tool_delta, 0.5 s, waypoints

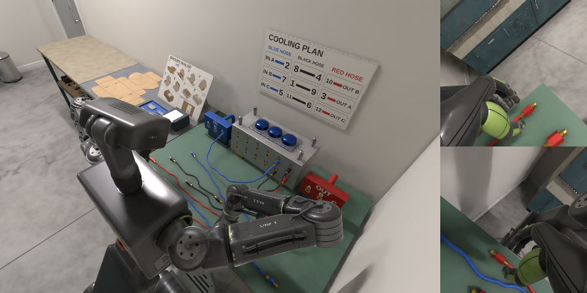R 44 869 363, 10 100 0, -59 6 -80, 31, tips 15 24 125, 24 69 125, 6 70 126, -10 41 66, -22 40 59. L -362 865 758, 1 100 10, 79 -6 60, 31, tips 15 -24 125, 24 -69 125, 6 -69 125, -10 -40 66, -21 -39 59. Base. Camera 922, 1 70 71, 100 -2 0

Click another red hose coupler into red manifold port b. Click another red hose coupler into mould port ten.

R500500500500500500501t500500500i500501500m500500500r500500500l500500500 L501497503500500500501t500500500i500499500m500500500r500500500l500500500 B500500500
